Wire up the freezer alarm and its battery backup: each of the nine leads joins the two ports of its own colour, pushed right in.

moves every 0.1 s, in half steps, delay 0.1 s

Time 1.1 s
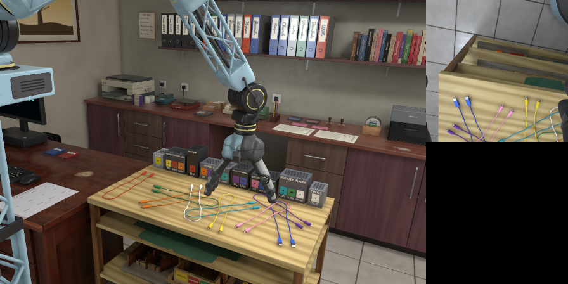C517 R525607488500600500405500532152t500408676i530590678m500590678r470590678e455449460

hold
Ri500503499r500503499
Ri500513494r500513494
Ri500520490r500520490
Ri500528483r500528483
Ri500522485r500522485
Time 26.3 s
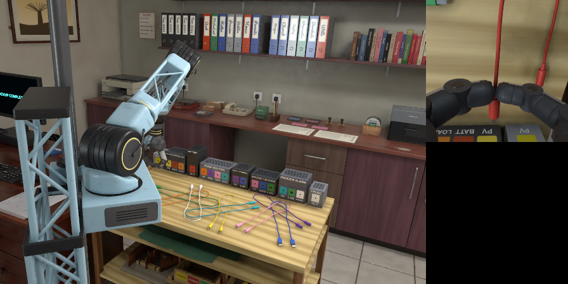C517 R434667677494600504410492543000t500486658i530607670m500509660r470607670e475524593

R592486466499498496500
R592494466
R592506471501500496500t500502499
R590514480501500496500i500500499r500500499
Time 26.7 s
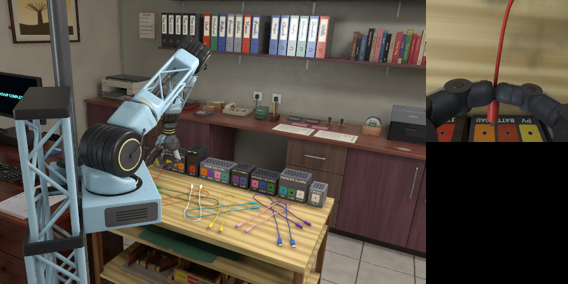C517 R453666671496600505410494543000t500486658i530607670m500508660r470607670e484520586

R578520489499498496500
R566526499i500501499r500501499
R551528505499500498500
R539526506501500498500
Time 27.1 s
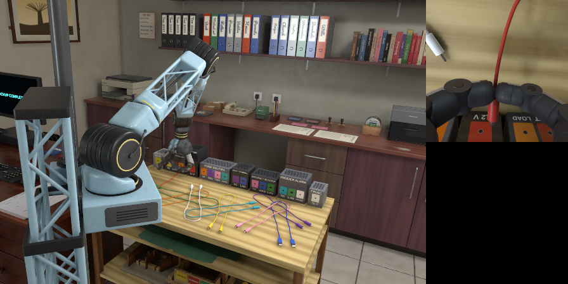C517 R467671670497600504409496542000t500486658i530607670m500508660r470607670e491523584

R527520509
R521516507
R511510503
hold
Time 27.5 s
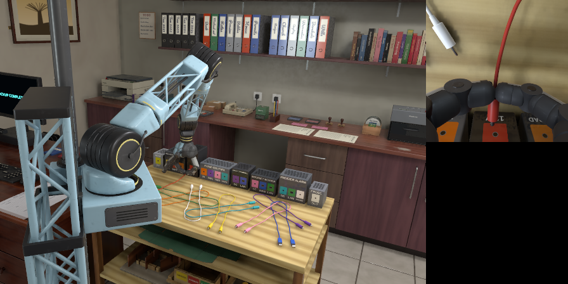C517 R472675671498600505409496542000t500486658i530607669m500508660r470607669e493526585

hold
hold
R500500508499498496500t500503499i500501500m500496498r500501500
R502502516496494493500t500506497i500499501m500492495r500499501
R501504520495494491500t500508496i500495503m500488493r500495503e486520518
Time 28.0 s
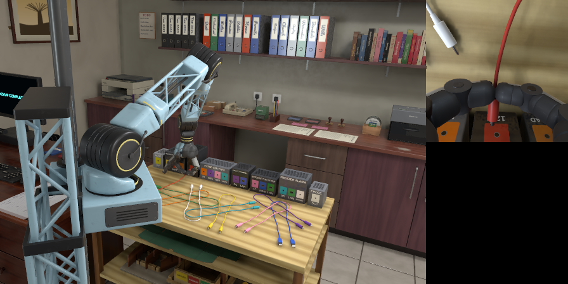C517 R472674672499600505409497541000t500486658i530608669m500508660r470608669e492527586

R501504520496494493500i500494504r500494504e488520518
R504504515i500493504m500487492r500493504
R503506512499498498500t500508495i500494503r500494503
R505508509i500496502r500496502
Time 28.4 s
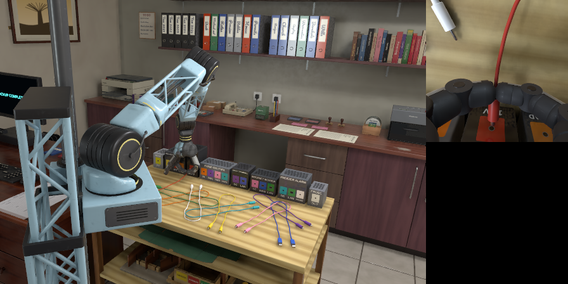C517 R473676676504600502407503538000t500487658i530601673m500508660r470601673e489531589

R505506511i500496501r500496502
R507504511i500496501r500496501
R507504511
R504504507502500501500
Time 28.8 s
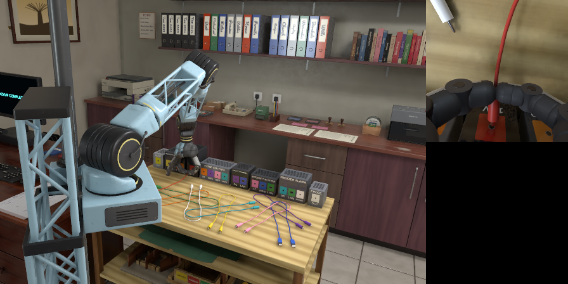C517 R474677678504600502407503537000t500487658i530596675m500508660r470596676e489533590

R502500508503500503500
R504492507504500505500t500509495i500500501m500486491r500500501
R503486510505500505500t500511494m500483489
R503484512505500505500t500512492m500480487
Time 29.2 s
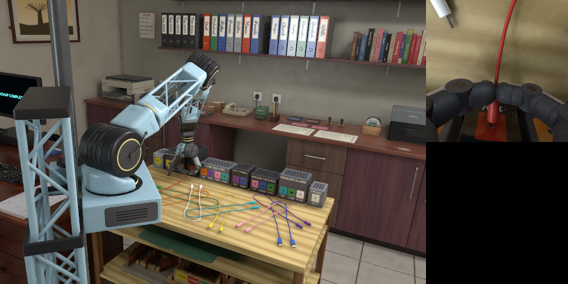C517 R474677679501600503407500537000t500487658i530596676m500508660r470596676e492533589

R504484514504500505500t500514491i500499500m500478485r500499500
R508486514503500503500t500516489m500475482
R509486516t500517488m500474480
R507488519t500518488m500473480
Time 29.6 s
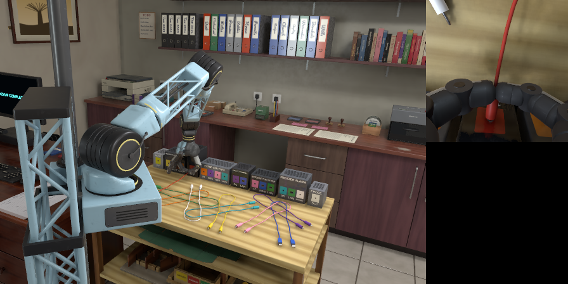C517 R474676680498600505407497538000t500487659i530594676m500507661r470594676e493534588

R509492516m500472479
R509494516t500519487
R510494520
hold
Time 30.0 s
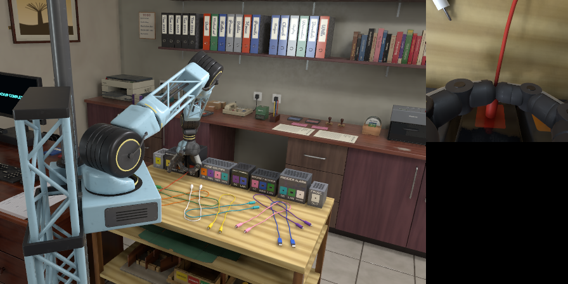C517 R474675681498600505407497538000t500487659i530595676m500507661r470594676e493534588

hold
R508496512m500473479
R504498505t500513490i500508496m500481485r500508496
R501498502502500501500t500502496i500517491m500497494r500517491
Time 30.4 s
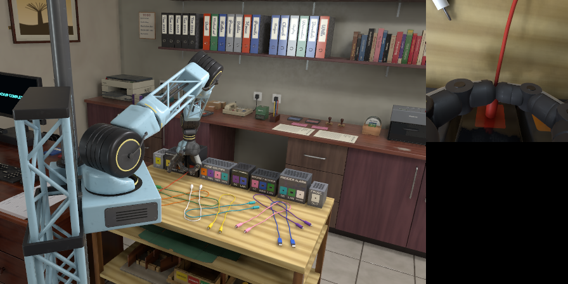C517 R474675681498600505407496538000t500487659i530596675m500507661r470596676e493533588

R499498498t500494499i500525485m500509499r500525485
R499494498t500493499i500517489m500511500r500517489
Rt500492500i500514489m500511501r500514489
R499496498t500496500m500505501
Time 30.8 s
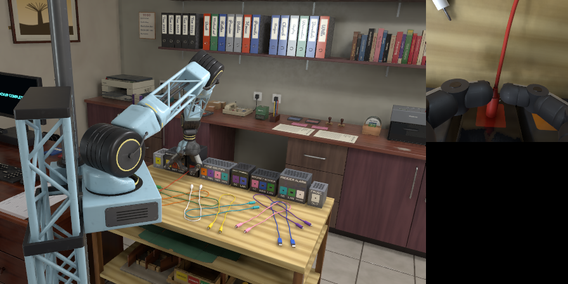C517 R474674680498600506407496538012t500481658i530619662m500517660r470619662e494533588

Rt500499500m500501500
hold
R499500498
hold
hold
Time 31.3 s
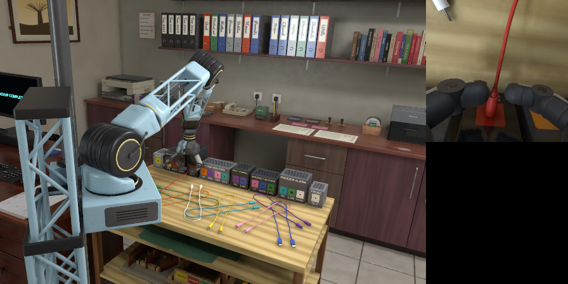C517 R474674680498600506407496538015t500480658i530624657m500518660r470624657e494533588

R499492498
R497482497t500498500m500502500
R495468495t500497500
R490460492m500502500
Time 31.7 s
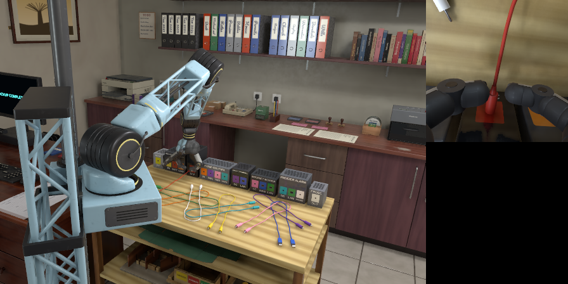C517 R473671680498600506407496538017t500479657i530624657m500519660r470624657e494530586

R476452494
R456452498
R431458506499498502500
R412470514499496502500
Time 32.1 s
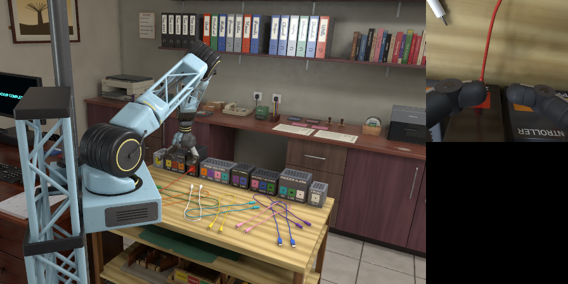C517 R465662679497600506407495537020t500477657i530624657m500520660r470624657e489523585

R401484519499496502500
R398492522499496502500
R398498522499496502500
R398502522499496502500e455520531
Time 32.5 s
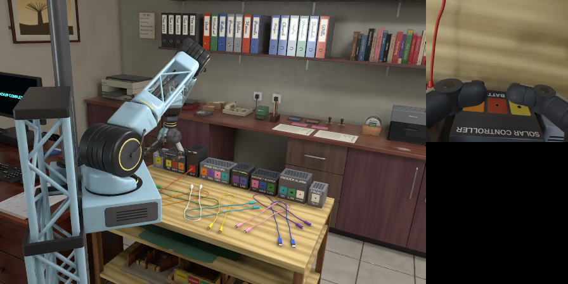C517 R444659684495600505406494535020t500477657i530624657m500520660r470624657e479524591

R398506522499496504500
R404512520
R416520519499498502500
R425526514499498502500
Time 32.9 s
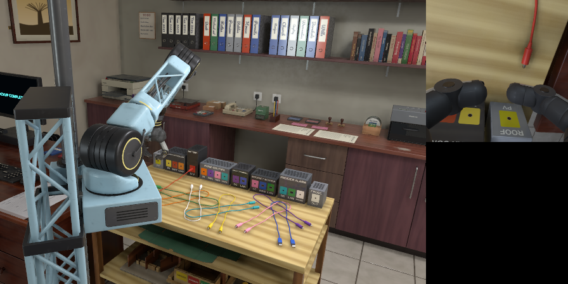C517 R424662688494600503406493533020t500477657i530624657m500520660r470624657e469529597

R443532511
R458534507501498502500
R471532506501498502500
R482526503501498502500
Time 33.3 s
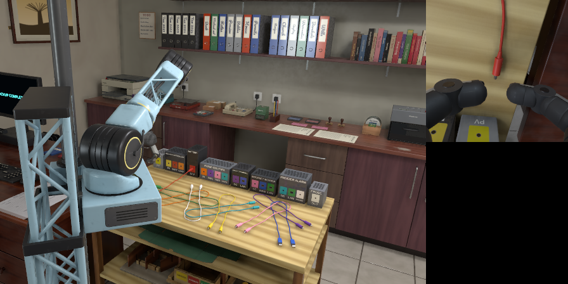C517 R415668690493600503405492532020t500477657i530624657m500520660r470624657e464534601

R490514501
hold
R500498500
hold
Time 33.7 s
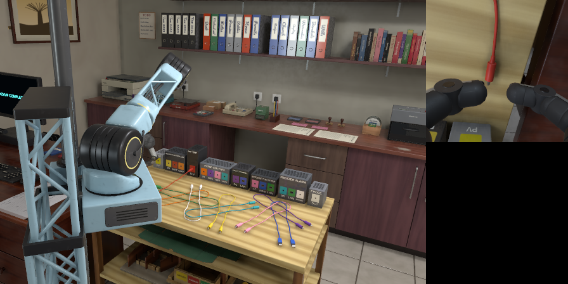C517 R413671690492600503405491531020t500477657i530624657m500520660r470624657e463537603

hold
hold
R500498500
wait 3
R498514492500502500500t500503500m500497500
R496530485500504500500i500499501m500497499r500499501
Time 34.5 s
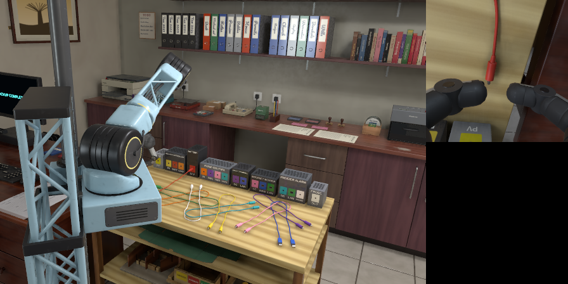C517 R413671690492600503405491531020t500477657i530624657m500520660r470624657e463537603

R494544479500506500500t500502500i500501500m500499500r500501500
R495548481500506500500m500499500
R498548484t500503499i500497503m500495498r500497503
R498540492t500499500i500499500m500499500r500499500
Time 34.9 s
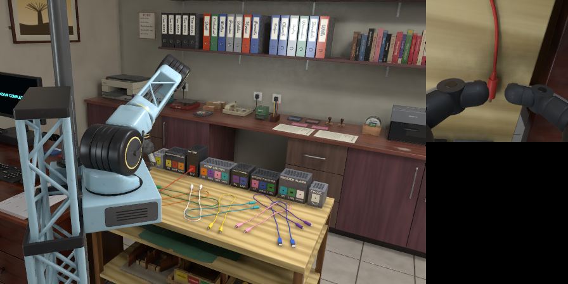C517 R412680686492600503407491535015t500480657i530625657m500518660r470625657e461540604

R499530496t500502499i500499501m500496498r500499501
R499520498t500500501i500503497m500502502r500503497
Rm500501501
hold
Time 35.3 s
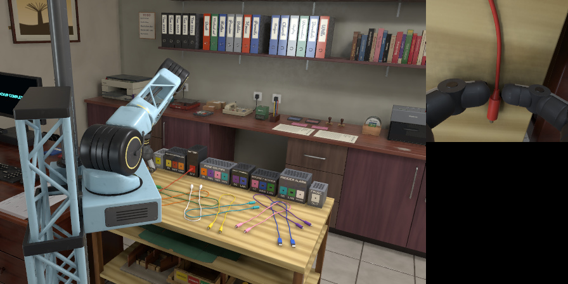C517 R412685686492600503407492535011t500481656i530622659m500516659r470622660e461543605

hold
Rt500500501i500503498m500499500r500503497
Rt500503501m500495500
hold
Rt500503501m500495500r500503497
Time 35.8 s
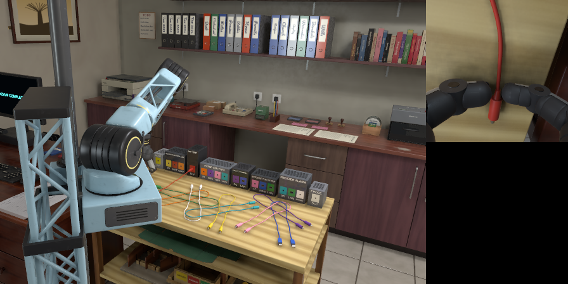C517 R412685686492600503407492535006t500484656i530624657m500513660r470622660e461543605

Rt500503501m500495500
R498504499m500495500
Rt500500501m500501500
Ri500499501m500497498r500503497
